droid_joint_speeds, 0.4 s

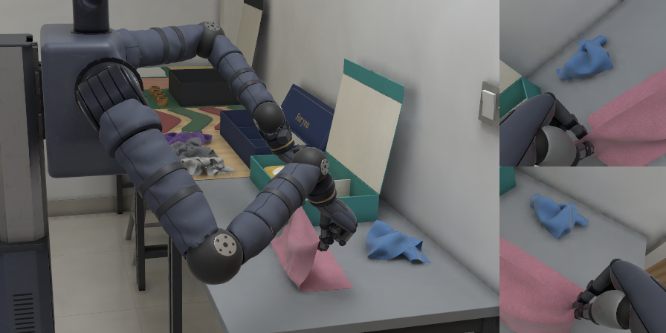R joints 29 38 -36 110 41 -80 47, 510 -161 900, -18 25 -95, 98 2 -18, 0, tips 11 44 125, 19 50 125, 6 45 63, -10 43 56, -22 42 51. L joints 94 30 -119 104 57 -52 88, 523 78 902, -19 -8 -98, -98 9 18, 0, tips 14 -39 125, 17 -53 126, 7 -45 62, -10 -43 56, -22 -42 51. Torso joints 743. Base. Camera -38 -1567 1556, 25 92 -31, 97 -25 2

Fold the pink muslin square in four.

[0.14, -0.16, -0.07, -0.43, 0.03, 0.01, -0.12, 0.99, 0.000, 0.000, 0.000, 0.000, 0.000, 0.000, 0.000, 0.000, 0.000, 0.000, 0.000, 0.000, 0.000, 0.000, 0.000, -0.14, -0.16, 0.02, -0.48, 0.39, 0.14, -0.44, 1.00, 0.000, 0.000, 0.000, 0.000, 0.000, 0.000, 0.000, 0.000, 0.000, 0.000, 0.000, 0.000, 0.000, 0.000, 0.000, 0.000, 0.000, 0.000, 0.000]
